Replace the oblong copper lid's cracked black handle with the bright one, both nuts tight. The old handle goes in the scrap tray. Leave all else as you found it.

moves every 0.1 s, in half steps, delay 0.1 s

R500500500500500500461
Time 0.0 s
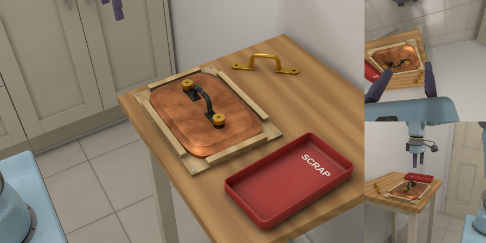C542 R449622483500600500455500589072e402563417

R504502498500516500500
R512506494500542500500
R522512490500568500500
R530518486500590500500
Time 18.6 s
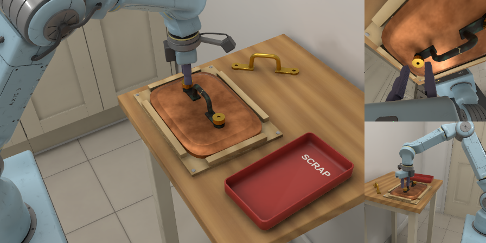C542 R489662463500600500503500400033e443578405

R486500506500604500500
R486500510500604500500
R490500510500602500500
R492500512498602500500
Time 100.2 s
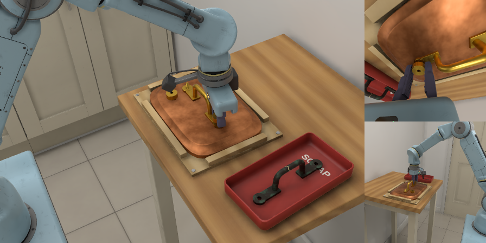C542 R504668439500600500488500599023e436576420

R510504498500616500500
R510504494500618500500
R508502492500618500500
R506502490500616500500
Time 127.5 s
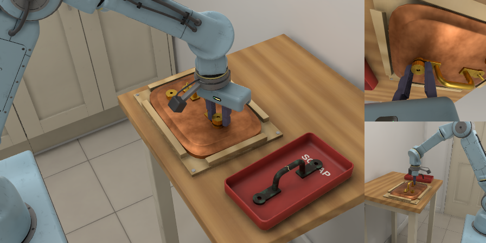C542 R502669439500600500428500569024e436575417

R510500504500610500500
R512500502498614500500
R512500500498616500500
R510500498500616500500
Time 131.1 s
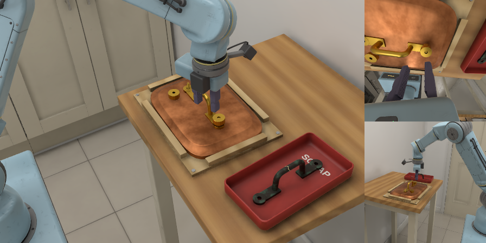C542 R501658435500600500581500441033e426578442

R474490524500390500500
R470494528500390502500
R468498530500390502500
R466500532500390502500
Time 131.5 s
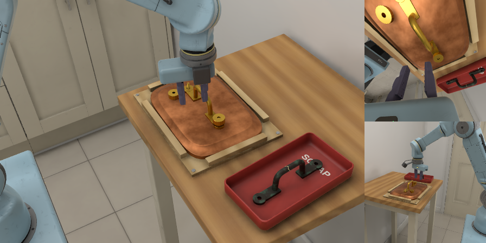C542 R495656440500600500598500521033e422573434

R466500532500390502500
R466500532500390502500
R466500532500390500500
R468500530500390500500
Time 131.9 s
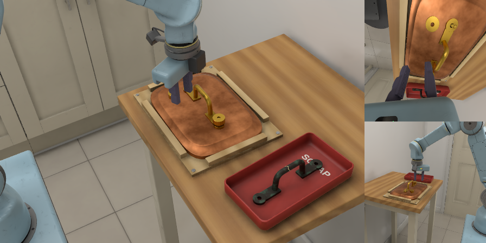C542 R488656447500600500550500587033e418569428

R470500530500390500500
R472502526500390502500
R474502524500388502500
R478504522500388500500
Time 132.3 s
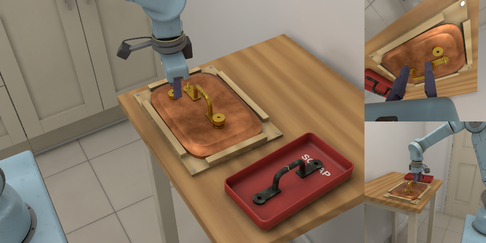C542 R481656454500600500468500595033e416568424

R480506518500390500500
R482508516500388500500
R486508512500390500500
R488510510500392500500
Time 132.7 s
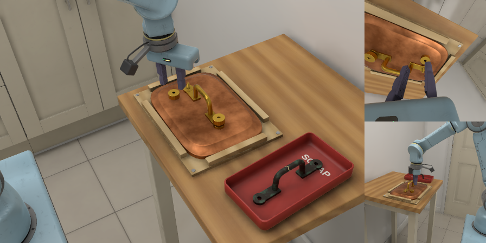C542 R477658457500600500408500540033e416567422

R492510508500394500500
R496510504500408500500e506502498
R498508502500428500500
R498504500500458500500
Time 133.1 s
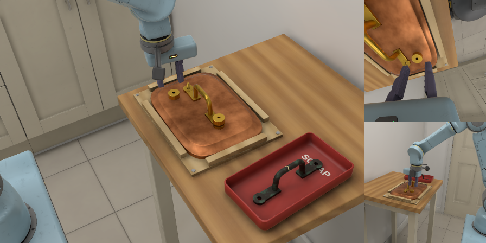C542 R476660459500600500405500468033e417567421

hold
hold
hold
R508512502
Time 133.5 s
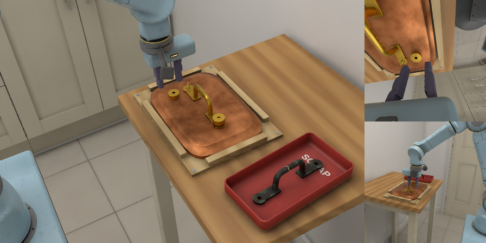C542 R475660459501600500410500457033e418567420

R512524502
R510530500
R502528500
R500528500
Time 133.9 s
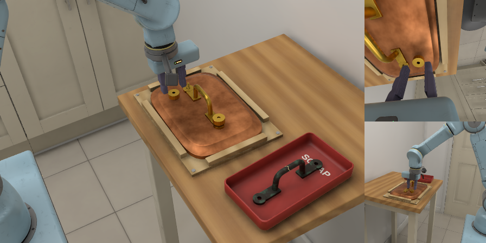C542 R477665459501600500410500457033e421569422

R500524500
R502518502
R504512504
R504508502
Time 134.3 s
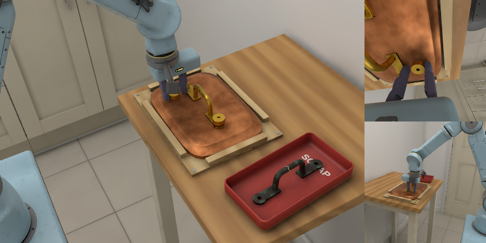C542 R478669459501600500410501457032e423570423

R502508502500498502483
hold
hold
hold
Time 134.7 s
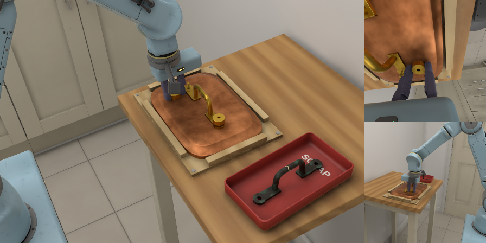C542 R478670459501600501410501456024e424570423

hold
hold
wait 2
R498494500
R498482500500496502500
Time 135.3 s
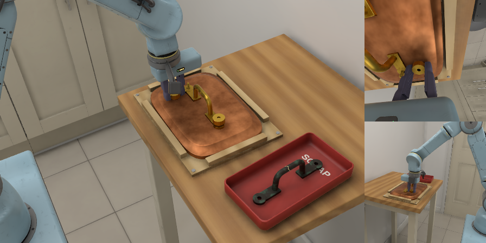C542 R478670459501600501410501456023e424570423

R502468500500474500500
R508462502500448500500
R520464508500424500500
R532470512500408500500
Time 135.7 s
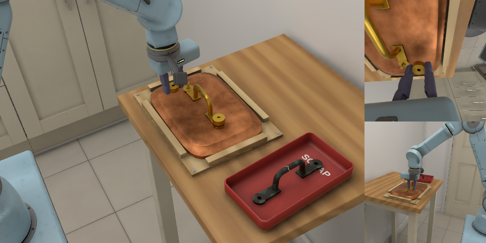C542 R479664460500600500421500439023e422569421

R538482514500402500500
R540494514500400500500
R532500512500410500500
R524502510500424500500
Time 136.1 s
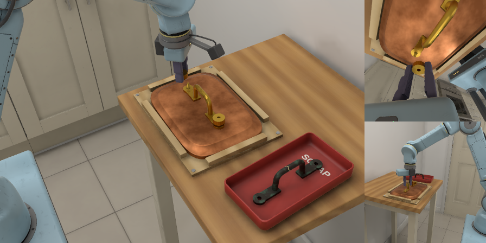C542 R486660463500600500480500402023e429572419

R512500506500454500500
R506500502500482500500
hold
hold
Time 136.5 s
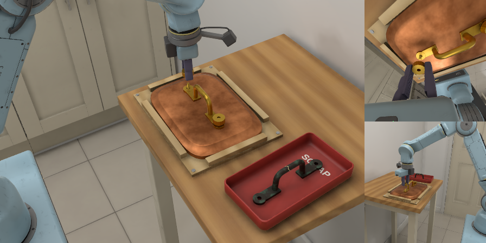C542 R490660464500600500518500402023e433574418

R496514500
R496526500
R498526500
R498518500e502504508
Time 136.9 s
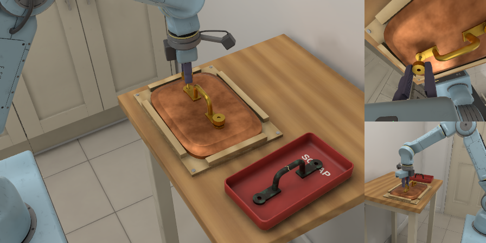C542 R489663464500600500518500402023e434574418

R498514500e502502508
R500512500e504502506
R500516500
R500514500
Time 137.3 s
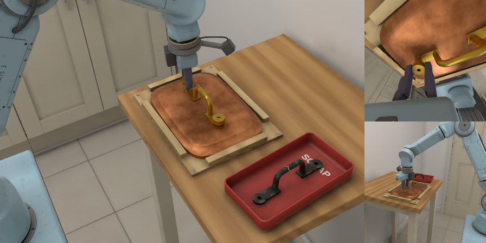C542 R489666464500600500518500402023e434575420

hold
hold
R494504500500534500500
R490504500500570500500
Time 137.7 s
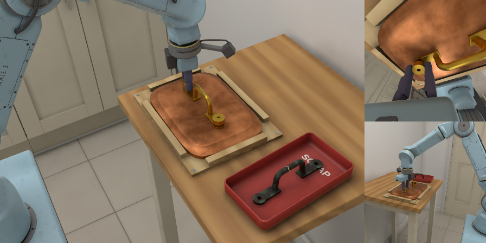C542 R489667464500600500518500402023e435575420

R488504502500590500500
R488504504500598500500
R488504506500604500500
R488504508500606500500
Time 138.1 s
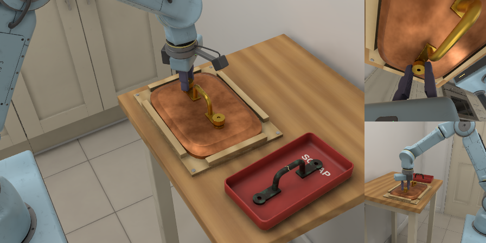C542 R487667464500600500457500410023e431574423

R490504508500606500500
R492504510500606500500
R494504510500608500500
R496504512500610500500
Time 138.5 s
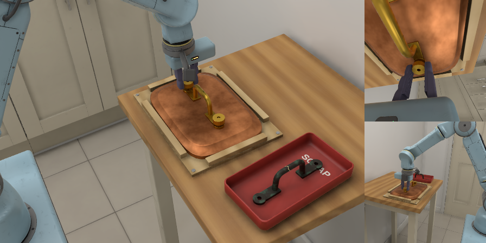C542 R486667466500600500406500467023e428574428

R498504512500612500500
R500504512500612500500
R502504510500610500500e486508536
R506504508500612500500
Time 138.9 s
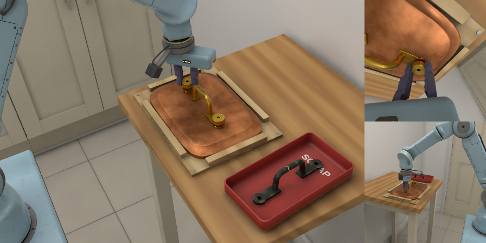C542 R486667468500600500412500547023e425574434

R508504508500618500500
R510504506500618500500
R510504502500618500500
R510502500500618498500
